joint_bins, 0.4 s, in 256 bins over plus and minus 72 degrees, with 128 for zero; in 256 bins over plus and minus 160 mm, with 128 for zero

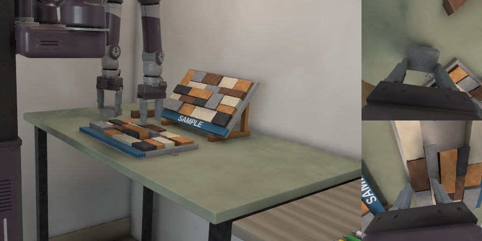R joints -33 59 25 84 1 12 -65, 387 21 66, 0 0 -100, -99 -12 0, 53. L joints 15 40 56 88 1 -3 -160, 328 261 64, 0 0 -100, 58 -81 0, 68. Torso joints 904. Base. Camera -369 -1373 413, 52 82 -22, 85 -53 5

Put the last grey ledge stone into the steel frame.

154 114 139 148 132 111 108 142 89 109 135 136 143 132 180 134 128 128 128 128
